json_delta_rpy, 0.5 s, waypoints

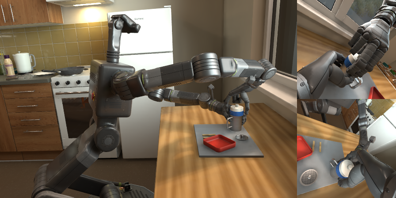R 553 -335 108, 0 0 -100, -44 90 0, 73, tips 15 3 124, 24 90 125, 6 91 125, -10 40 66, -22 40 59. L 553 -335 62, -36 -88 -30, -93 37 0, 44, tips 17 -16 124, 21 -75 125, 4 -75 125, -13 -75 121, -28 -71 110. Base. Camera -184 -1141 474, 34 90 -27, 93 -37 -7

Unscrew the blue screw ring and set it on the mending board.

{"right": {"position": {"x": 0.9, "y": -0.9, "z": -0.3}, "rotation": {"roll": 0.1, "pitch": 0.0, "yaw": -0.4}, "grip": 0.65, "thumb": {"thumb_x": 0.0, "thumb_y": 5.3, "thumb_z": 0.0}, "index": {"index_x": 0.0, "index_y": -5.4, "index_z": 0.0}, "middle": {"middle_x": 0.0, "middle_y": -5.3, "middle_z": 0.0}, "ring": {"ring_x": -0.1, "ring_y": 1.1, "ring_z": -1.0}, "little": {"little_x": 0.1, "little_y": 0.2, "little_z": -0.9}}, "left": {"position": {"x": 0.1, "y": 0.7, "z": -5.3}, "rotation": {"roll": 0.3, "pitch": 0.3, "yaw": 0.0}, "grip": 0.30, "thumb": {"thumb_x": 3.5, "thumb_y": -47.5, "thumb_z": -18.1}, "index": {"index_x": -0.8, "index_y": 28.9, "index_z": -9.0}, "middle": {"middle_x": 0.3, "middle_y": 15.7, "middle_z": -4.2}, "ring": {"ring_x": 0.3, "ring_y": 6.6, "ring_z": -1.0}, "little": {"little_x": 0.1, "little_y": 0.7, "little_z": 0.0}}, "base": {"forward": -0.1, "left": 0.5, "turn_left": 0.0}}
